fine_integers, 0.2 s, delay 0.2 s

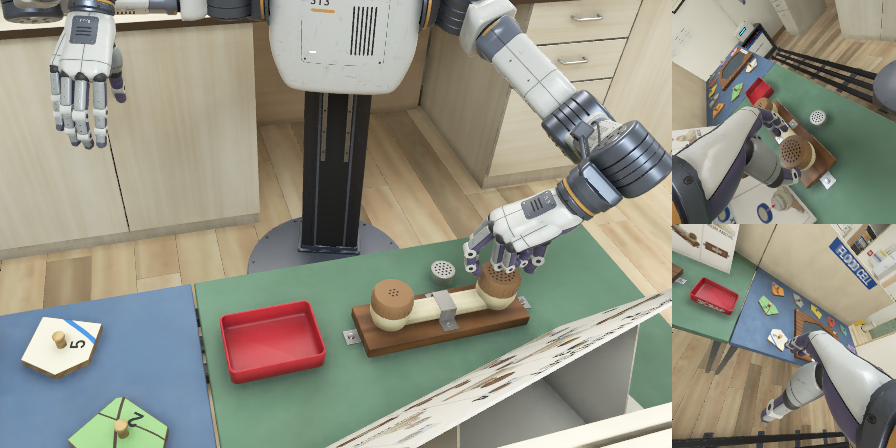R 486 -332 224, 0 0 -100, 100 0 0, 96, tips 15 -12 123, 21 106 124, 4 106 125, -13 107 122, -28 104 102. L 619 235 98, 0 0 -100, -3 100 0, 61, tips 15 -10 125, 23 -86 125, 7 -87 125, -10 -40 65, -22 -39 59. Camera 1240 -24 701, -75 2 -66, -1 100 5
48597,-33217,22371,22213,22209,-3,9600,1496,-1203,12307,2111,10564,12424,395,10632,12533,-1254,10668,12163,-2814,10436,10223,61921,23480,9829,511,-31398,-48,6126,1504,-1015,12451,2349,-8630,12536,661,-8653,12518,-962,-4039,6457,-2164,-3894,5850

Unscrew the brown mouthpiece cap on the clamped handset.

48602,-33215,22366,22212,22214,1,9600,1492,-1200,12307,2112,10562,12425,393,10631,12533,-1256,10666,12164,-2815,10434,10224,61896,23452,7478,-3607,-31202,-9,6788,1502,-545,12450,2349,-8831,12536,662,-8855,12517,-964,-4042,6636,-2060,-3895,6002
